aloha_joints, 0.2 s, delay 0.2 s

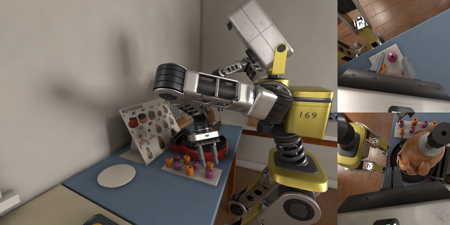R joints 139 54 -125 133 -41 58 125, 264 -104 234, -19 46 -87, 92 39 0, 5. L joints 111 37 -128 134 -75 76 46, 229 191 77, -32 25 -91, 62 78 0, 48. Torso joints 381. Base. Camera 63 768 435, 51 -83 -24, -86 -51 -3
[1.930, 0.652, -2.231, 2.331, -1.313, 1.334, 0.809, 0.44, 2.425, 0.948, -2.178, 2.328, -0.715, 1.020, 2.189, 0.04, 0.381, 0.000, 0.000, 0.000]

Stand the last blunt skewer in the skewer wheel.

[1.931, 0.653, -2.231, 2.332, -1.312, 1.334, 0.809, 0.44, 2.428, 0.945, -2.185, 2.340, -0.727, 0.997, 2.218, 0.00, 0.381, 0.000, 0.000, 0.000]
